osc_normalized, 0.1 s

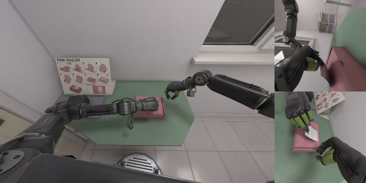R 498 -152 922, -3 -6 -100, 43 90 -7, 6, tips 15 36 124, 24 57 125, 6 57 125, -10 40 66, -22 39 60. L 436 -49 909, 70 -28 -66, 11 95 -28, 0, tips 8 -51 120, 19 -39 120, 6 -45 63, -10 -43 56, -22 -41 51. Base. Head 9 49. Camera 100 11 1404, 65 10 -75, 15 -99 0

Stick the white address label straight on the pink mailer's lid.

[0.013, 0.110, -0.028, 0.000, 0.000, 0.000, 0.88, 0.000, 0.000, 0.000, 0.000, 0.000, 0.000, 0.000, 0.000, 0.000, 0.000, 0.000, 0.000, 0.000, 0.000, 0.000, -0.012, -0.003, -0.040, 0.000, 0.000, 0.000, 1.00, 0.000, 0.000, 0.000, 0.000, 0.000, 0.000, 0.000, 0.000, 0.000, 0.000, 0.000, 0.000, 0.000, 0.000, 0.000, 0.000, 0.000, 0.000, 0.000, 0.000]
